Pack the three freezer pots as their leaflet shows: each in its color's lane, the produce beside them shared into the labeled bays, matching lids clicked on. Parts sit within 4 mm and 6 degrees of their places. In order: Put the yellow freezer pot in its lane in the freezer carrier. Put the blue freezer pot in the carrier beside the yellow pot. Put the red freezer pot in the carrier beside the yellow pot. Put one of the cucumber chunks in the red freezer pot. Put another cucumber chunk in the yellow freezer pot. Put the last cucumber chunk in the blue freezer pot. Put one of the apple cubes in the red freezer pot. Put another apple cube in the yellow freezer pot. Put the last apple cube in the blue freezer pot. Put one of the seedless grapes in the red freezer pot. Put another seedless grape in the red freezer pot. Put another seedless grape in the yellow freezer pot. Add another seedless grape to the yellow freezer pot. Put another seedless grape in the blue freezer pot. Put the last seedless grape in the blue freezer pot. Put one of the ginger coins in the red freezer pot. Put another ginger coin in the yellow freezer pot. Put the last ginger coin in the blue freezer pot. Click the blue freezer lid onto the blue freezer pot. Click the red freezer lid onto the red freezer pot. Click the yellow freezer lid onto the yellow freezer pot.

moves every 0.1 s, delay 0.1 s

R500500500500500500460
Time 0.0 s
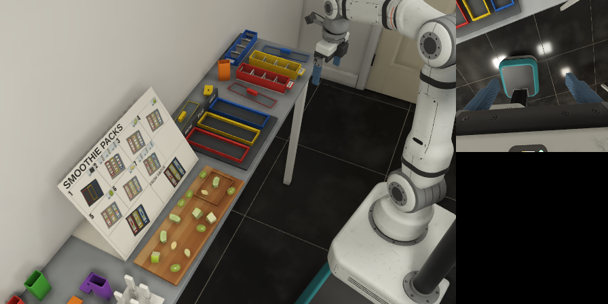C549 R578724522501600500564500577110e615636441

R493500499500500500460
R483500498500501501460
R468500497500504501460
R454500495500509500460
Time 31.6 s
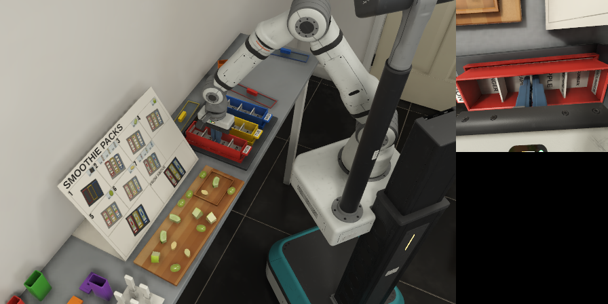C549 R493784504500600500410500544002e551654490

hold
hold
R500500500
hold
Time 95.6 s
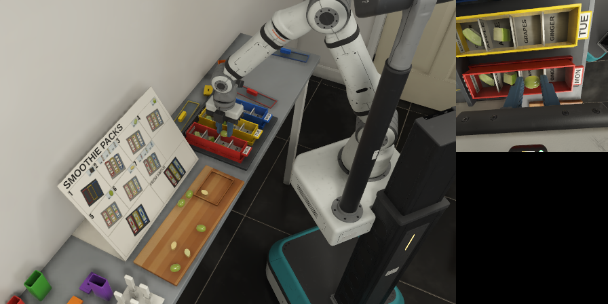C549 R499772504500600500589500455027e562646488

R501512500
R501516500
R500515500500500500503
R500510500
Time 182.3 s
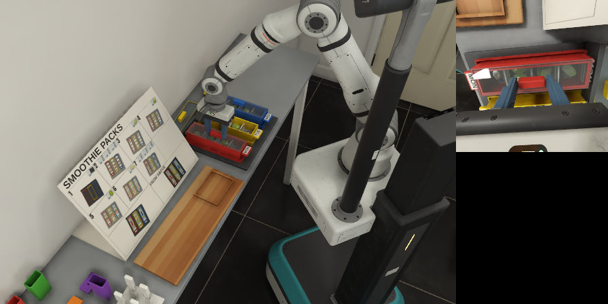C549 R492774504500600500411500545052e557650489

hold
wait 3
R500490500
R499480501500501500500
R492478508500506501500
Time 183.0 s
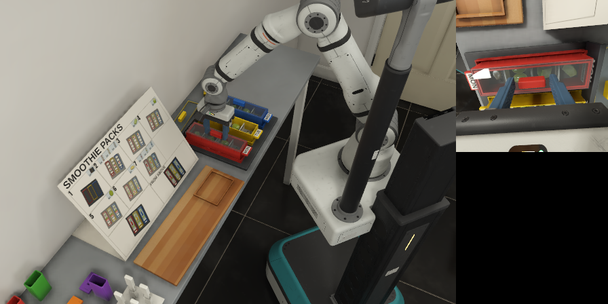C549 R492774504500600500411500545057e557649489

R485485517499512501500
R477492524498523501500
R474495527497532502500
R473497527497538503500
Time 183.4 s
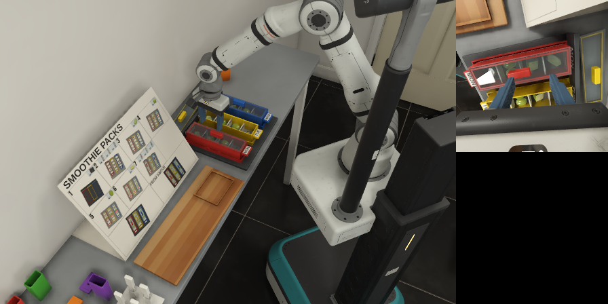C549 R487767510499600499419500559057e558649491

R472499529497539504500
R471502530498540504500
R471504530498540505500
R472508529499540505500
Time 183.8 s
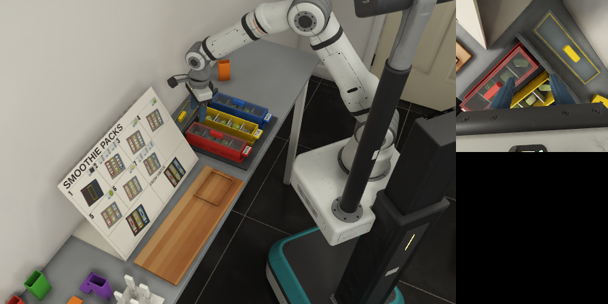C549 R475766522493600497462500592057e552655497

R474512528500539505500
R477517525500537504500
R481521521501533504500
R487522515501523503500
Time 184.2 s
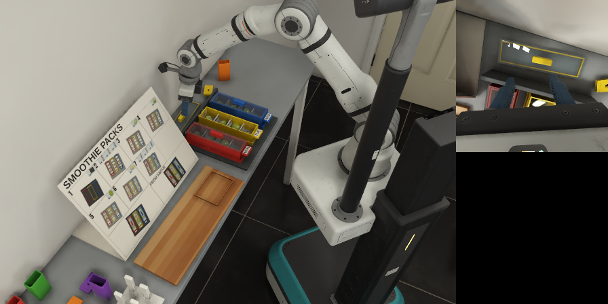C549 R465771533486599502516500599057e545662502

R492520508501513502500
R497513504
hold
hold
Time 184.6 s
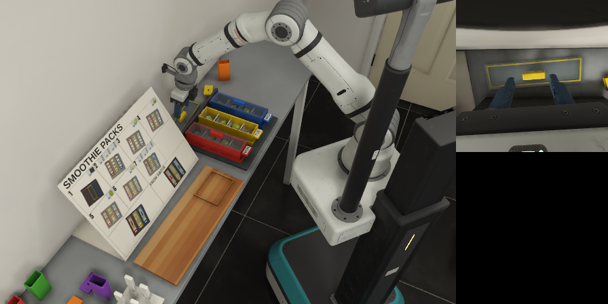C549 R461779537484599506538500593057e540667505

hold
hold
R500506501
R499512503
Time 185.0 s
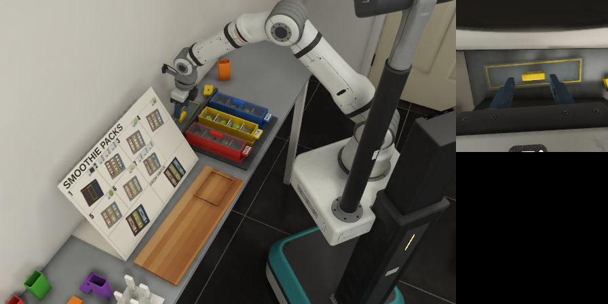C549 R461779537484599507538500593057e540667505

R499515503
R499514501
R501512499
R500509499500500500473
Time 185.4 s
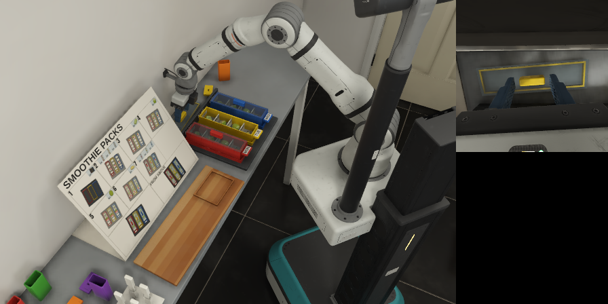C549 R461785538484599506538500593057e538670506

R500505500
R500502500
hold
hold
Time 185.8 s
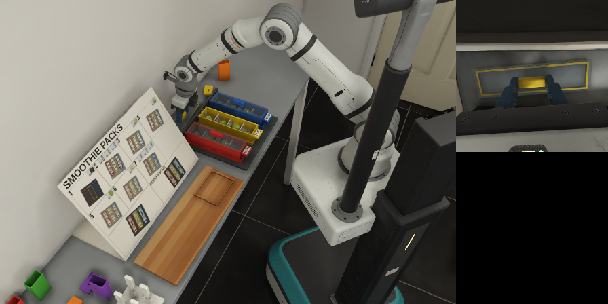C549 R461787538484599507538500593043e537671506

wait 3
R500491500
R501480500
R504464499
R508454498
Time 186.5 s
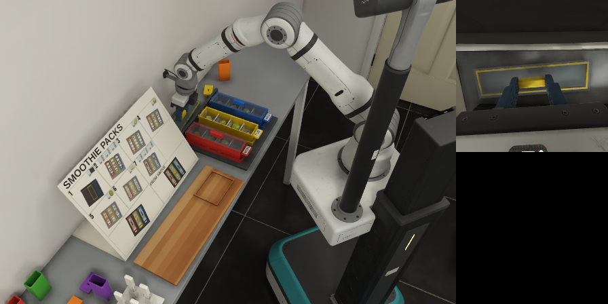C549 R461784538484599506538500593043e539669506

R513452496500498500500
R517457494500495500500
R519469493500488500500
R520481492500480500500
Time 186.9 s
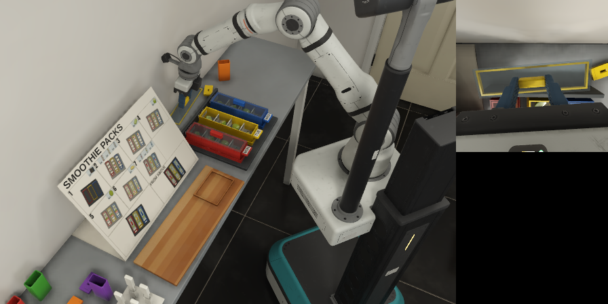C549 R465766537484598506535500594043e548659502

R524492491500472500500
R529497490500467500500
R532499488500464500500
R533500487500462500500
